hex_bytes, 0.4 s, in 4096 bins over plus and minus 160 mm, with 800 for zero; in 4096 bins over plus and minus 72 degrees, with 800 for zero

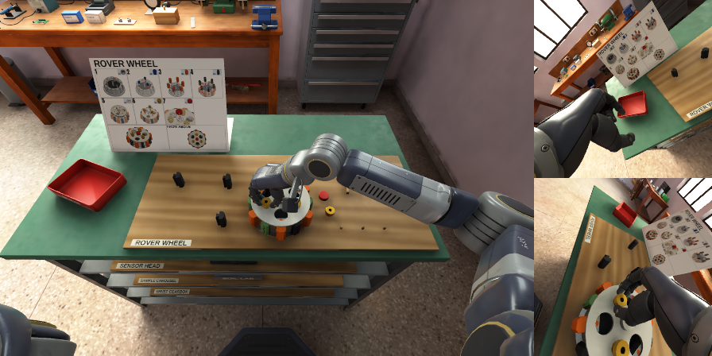R 0 540 341, 1 100 0, -91 1 42, 18, tips 15 31 124, 23 64 125, 6 64 125, -10 41 57, -22 41 52. L -498 336 250, 0 100 0, 0 0 -100, 25, tips 15 -19 125, 15 -75 126, 6 -44 75, -10 -40 66, -21 -39 59. Base. Head 0 52. Camera 638, 0 79 61, 100 0 0

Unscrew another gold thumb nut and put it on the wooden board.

8008008008087FF386F778008008008008008008008008007FC8107F97FA8047F1800800800800800800BC8800800800800800800800800800800800800800800800800800800800800
